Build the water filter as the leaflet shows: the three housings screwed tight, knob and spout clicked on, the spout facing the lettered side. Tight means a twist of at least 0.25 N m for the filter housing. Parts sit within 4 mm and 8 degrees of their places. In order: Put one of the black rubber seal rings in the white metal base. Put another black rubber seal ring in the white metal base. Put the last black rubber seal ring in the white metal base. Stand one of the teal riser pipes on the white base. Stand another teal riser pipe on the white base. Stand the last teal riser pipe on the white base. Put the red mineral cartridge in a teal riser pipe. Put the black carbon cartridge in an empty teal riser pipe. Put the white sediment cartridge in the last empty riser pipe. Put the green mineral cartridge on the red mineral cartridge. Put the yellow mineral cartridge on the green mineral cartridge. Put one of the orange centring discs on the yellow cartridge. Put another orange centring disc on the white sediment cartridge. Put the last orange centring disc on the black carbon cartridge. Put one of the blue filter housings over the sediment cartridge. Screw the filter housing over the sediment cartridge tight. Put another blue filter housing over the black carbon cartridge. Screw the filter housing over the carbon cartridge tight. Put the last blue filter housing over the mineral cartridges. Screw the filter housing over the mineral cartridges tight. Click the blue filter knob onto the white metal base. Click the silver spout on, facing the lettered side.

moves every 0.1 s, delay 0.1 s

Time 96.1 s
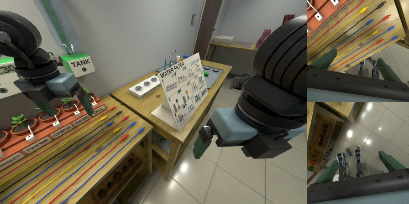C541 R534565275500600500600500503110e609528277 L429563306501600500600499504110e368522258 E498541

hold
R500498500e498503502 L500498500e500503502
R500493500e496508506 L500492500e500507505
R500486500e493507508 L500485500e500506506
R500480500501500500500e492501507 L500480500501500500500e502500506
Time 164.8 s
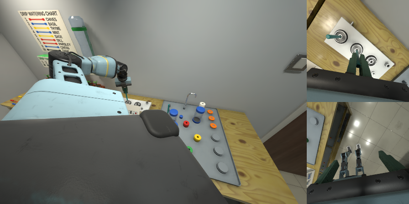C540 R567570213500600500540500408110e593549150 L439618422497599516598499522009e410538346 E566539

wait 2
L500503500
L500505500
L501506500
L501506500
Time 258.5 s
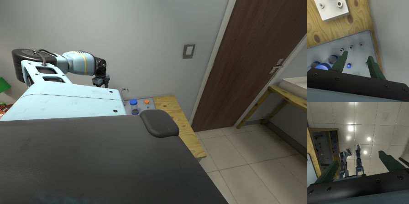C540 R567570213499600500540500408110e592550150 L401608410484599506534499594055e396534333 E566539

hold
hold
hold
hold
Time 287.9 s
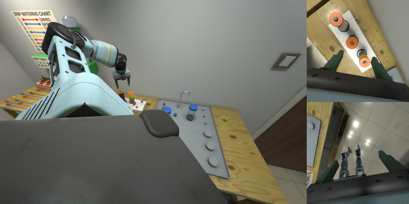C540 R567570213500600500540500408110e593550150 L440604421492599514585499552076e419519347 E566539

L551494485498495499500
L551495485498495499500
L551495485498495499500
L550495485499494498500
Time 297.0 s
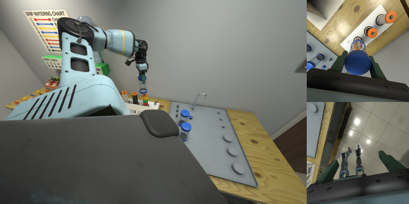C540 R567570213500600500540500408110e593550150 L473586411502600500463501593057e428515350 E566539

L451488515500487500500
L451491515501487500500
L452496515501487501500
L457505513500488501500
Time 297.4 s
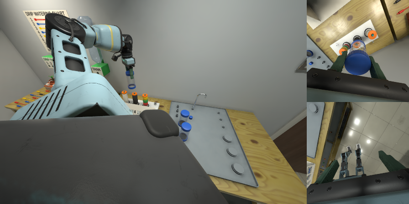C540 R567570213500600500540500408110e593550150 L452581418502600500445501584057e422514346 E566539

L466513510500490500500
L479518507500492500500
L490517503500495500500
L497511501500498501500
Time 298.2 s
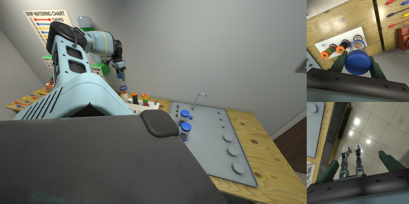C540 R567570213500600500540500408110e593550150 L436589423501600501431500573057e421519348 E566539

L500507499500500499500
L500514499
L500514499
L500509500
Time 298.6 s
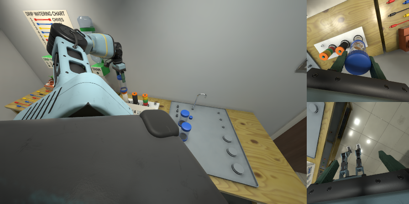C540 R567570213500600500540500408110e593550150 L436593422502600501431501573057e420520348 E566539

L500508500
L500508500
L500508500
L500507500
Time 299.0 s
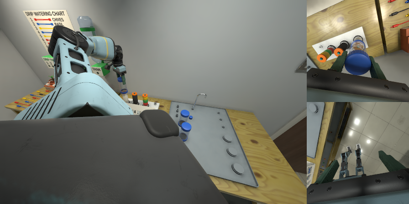C540 R567570213500600500540500408110e593550150 L436596422502600501431501573057e420521349 E566539

L500504500
L500501500
hold
hold
L500515500
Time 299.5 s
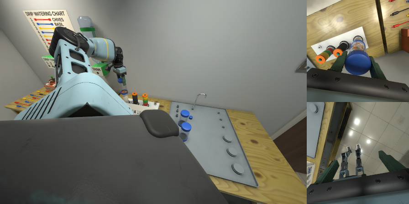C540 R567570213500600500540500408110e593550150 L436598422502600501431501573057e420522349 E566539

L500531500
L501541500
L500542500
L500535500
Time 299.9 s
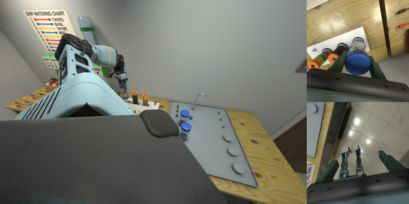C540 R567570213500600500540500408110e593550150 L436612422502600500431501573057e421527351 E566539

L500524500
L500513500
L500505500
hold
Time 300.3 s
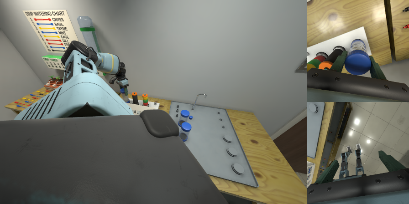C540 R567570213500600500540500408110e593550150 L436621422502600501431501573057e423532353 E566539

hold
L500500500501522500500
L500501500501544500500
L500501500501552500500
L500501500501553500500
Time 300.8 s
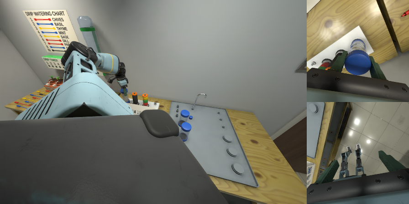C540 R567570213500600500540500408110e593550150 L436621422502600501458500591057e422533353 E566539

L500501500502553500500e494504498
L500501500502552500500
L500501500502553500500
L500501499502553500500
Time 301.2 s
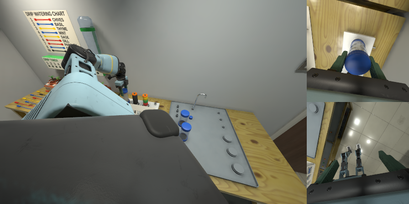C540 R567570213500600500540500408110e594550150 L436622423502600500536499593057e421535353 E566539

L500501499502553500500
L500501499501551499500
L500501499501542499500
L500501499501530499511
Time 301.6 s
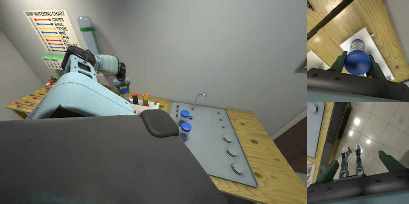C540 R567570213500600500540500408110e593550150 L436622423502600501592498540057e420536353 E566539

L500501499501516499500
hold
hold
L500499500500496500500
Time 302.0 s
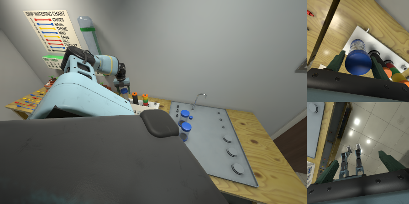C540 R567570213500600500540500408110e594550150 L436622423502600501599498513068e419536353 E566539

L500500500499478500500
L500500500499459500500e501500500
L500500500499450500500
L500500500499449500500
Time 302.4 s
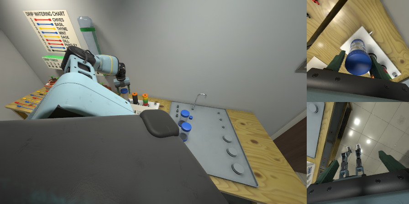C540 R567570213500600500540500408110e593550150 L436622423502600501590498544068e420536353 E566539

L500500500500448500500
L500500500500448500500
L500499500500449499500
L500500500499449499500
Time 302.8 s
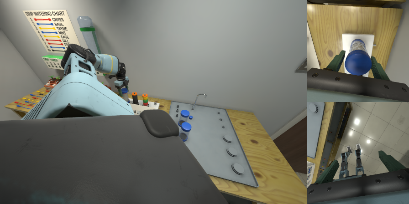C540 R567570213500600500540500408110e593550150 L436622422502600501533498594068e421535353 E566539

L500500500499448500500e502499501
L500500500499448500500
L500500500500449500500
L500500500500449500500
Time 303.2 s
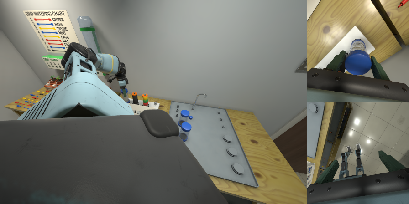C540 R567570213500600500540500408110e593550150 L436622422502600501456500590068e422533353 E566539

L500500500499449499500
L500500500499448499500
L500500500499448500500e502498500
L500500500499449500500
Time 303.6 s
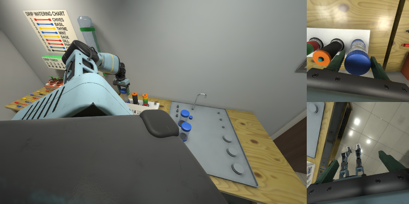C540 R567570213500600500540500408110e593550150 L436622423503600501406502533068e424532354 E566539

L500500500500449500500
L500499501500448500500
L500499500499448500500
L500500500499449500500
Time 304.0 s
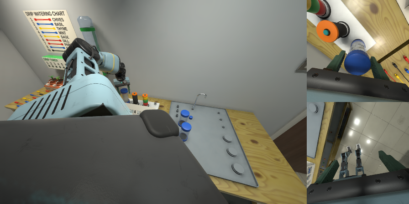C540 R567570213500600500540500408110e593550150 L436622423502600501410503457068e425530354 E566539

L500500500499449499500
L500500500499450499500
L500500500499460500500
L500500500500472500500
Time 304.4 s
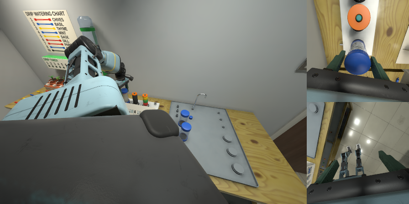C540 R567570213500600500540500408110e593550150 L436622423503600501466502406068e428528355 E566539

L500500500500485500500e499500499
L500500500500495500500
hold
L500500500500500500481
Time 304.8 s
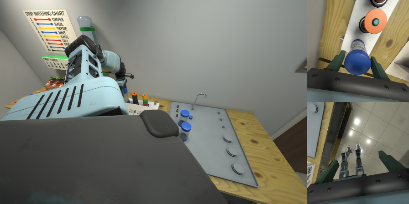C540 R567570213500600500540500408110e593550150 L436621422502600501492501400068e428528355 E566539

L500500500
hold
hold
hold
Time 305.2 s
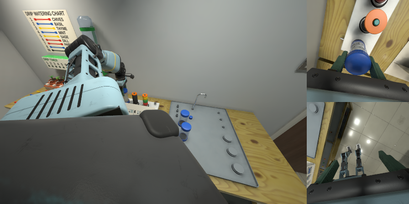C540 R567570213500600500540500408110e593550150 L436621422502600501492501400056e428528355 E566539

L500500499500500500492
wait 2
L500500500500522500500
L500500500500544501500
L500500499501551501500
L499500499501551500500
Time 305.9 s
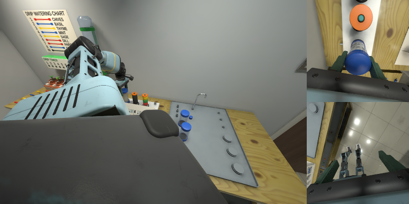C540 R567570213500600500540500408110e593550150 L436621423502600501452502412056e427529355 E566539

L500500499501552500500
L500500500501552500500
L500500500501551500500
L500500500501551500500
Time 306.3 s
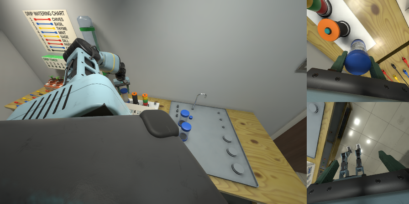C540 R567570213500600500540500408110e593550150 L436622423502600501404502472056e425530354 E566539

L500500499501552500500
L500501499501552500500
L500501499501551500500
L499501499501551500500
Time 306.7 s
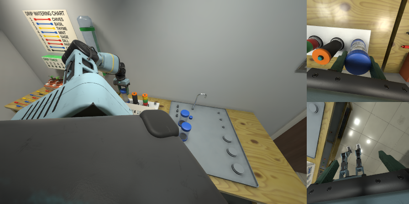C540 R567570213500600500540500408110e593550150 L436622422502600501412502548056e423532354 E566539

L499501500501552501500
L499501500501552501500e495505498
L499501500502552501500
L500501500502551500500
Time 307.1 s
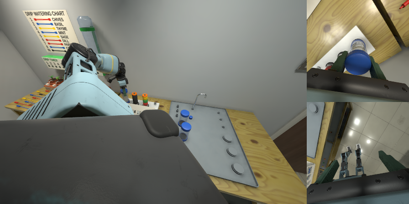C540 R567570213500600500540500408110e593550150 L436622423502600500471501596056e422534354 E566539

L499501500502551500500
L499501500502552500500
L499501500502552500500
L500501500502552500500
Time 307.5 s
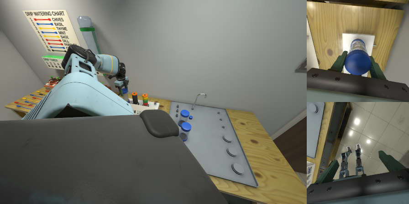C540 R567570213500600500540500408110e593550150 L436622423502600500547499588056e421535353 E566539

L500501500502551500500
L500501500501549499500
L500501500501541499500
L500501500501529499512
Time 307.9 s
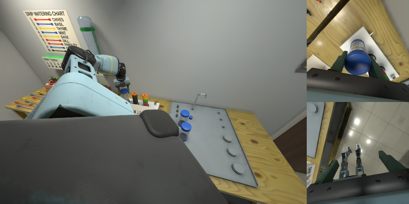C540 R567570213500600500540500408110e593550150 L436622423502600501595498532056e420536353 E566539

L500501500500515499500
L500500500500505499500
L500499500
L500500500500496500500e498502499
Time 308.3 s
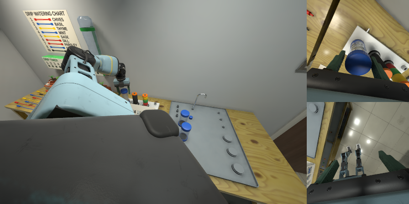C540 R567570213500600500540500408110e593550150 L436622423502600501599498513068e420536353 E566539

L500500500500478500500e498502499
L500500500500459500500
L500500500499451500500
L500499500499449499500
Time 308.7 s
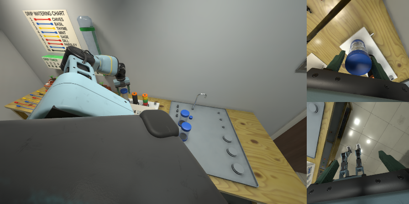C540 R567570213500600500540500408110e593550150 L436622422502600501585498552068e419536352 E566539

L500500500500448499500
L500500500500449500500
L500500500499449500500
L501500500499449499500
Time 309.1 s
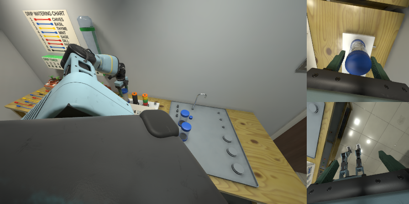C540 R567570213500600500540500408110e593550150 L436622422502600501524498597068e420535353 E566539

L500500500499449499500
L500500500499449500500e501499500
L500500500499449500500
L500500500500449500500
